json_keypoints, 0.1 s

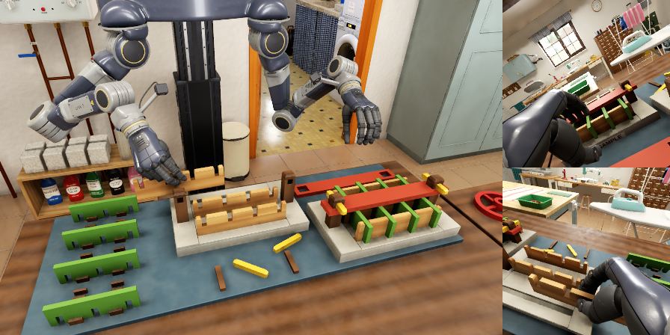R 436 -127 133, 0 51 -86, 100 -2 -1, 5, tips 15 35 124, 24 55 126, 6 55 125, -10 42 56, -22 41 51. L 432 345 164, 45 -16 -88, -89 0 -45, 55, tips 15 -12 124, 21 -82 125, 4 -82 125, -12 -82 122, -28 -84 109. Base. Camera 1119 -144 596, -80 23 -55, 28 96 1
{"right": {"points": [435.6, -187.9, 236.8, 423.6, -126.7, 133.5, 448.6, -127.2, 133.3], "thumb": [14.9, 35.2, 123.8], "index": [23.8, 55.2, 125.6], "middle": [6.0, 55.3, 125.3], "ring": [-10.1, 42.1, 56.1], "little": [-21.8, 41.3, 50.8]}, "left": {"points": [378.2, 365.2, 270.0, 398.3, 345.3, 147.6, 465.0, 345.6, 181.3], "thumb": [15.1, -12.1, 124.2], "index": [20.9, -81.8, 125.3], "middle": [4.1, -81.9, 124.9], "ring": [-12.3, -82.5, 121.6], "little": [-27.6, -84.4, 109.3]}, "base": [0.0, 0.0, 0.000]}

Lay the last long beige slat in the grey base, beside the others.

{"right": {"points": [435.6, -134.5, 236.4, 425.6, -72.5, 133.6, 445.6, -73.0, 133.3], "thumb": [16.9, 51.9, 117.6], "index": [21.9, 46.5, 122.4], "middle": [5.5, 47.6, 121.8], "ring": [-10.5, 41.5, 56.7], "little": [-21.4, 41.3, 50.8]}, "left": {"points": [378.3, 365.4, 270.1, 398.2, 345.5, 147.6, 465.2, 345.7, 181.5], "thumb": [15.2, -11.8, 124.2], "middle": [4.1, -81.9, 124.8], "ring": [-12.4, -82.8, 121.6], "little": [-27.2, -84.8, 109.2]}}
